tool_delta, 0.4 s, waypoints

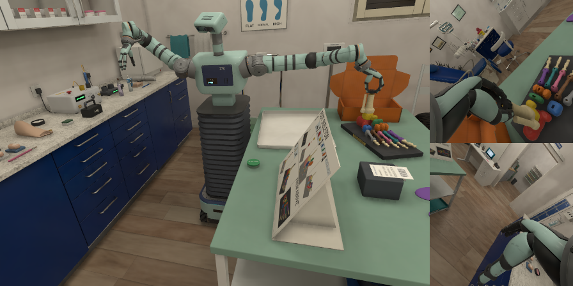R -473 203 1426, 0 100 0, -27 0 -96, 81, tips 13 -10 103, 18 89 104, 3 90 105. L 727 381 1237, -1 100 0, -97 0 24, 23, tips 14 -22 104, 18 -57 105, 3 -59 105. Base. Camera 600, -3 44 90, 100 8 0

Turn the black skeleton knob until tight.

R500501501t500500500 L498501500500500596485t499486496i499508497m500505498 B500500500
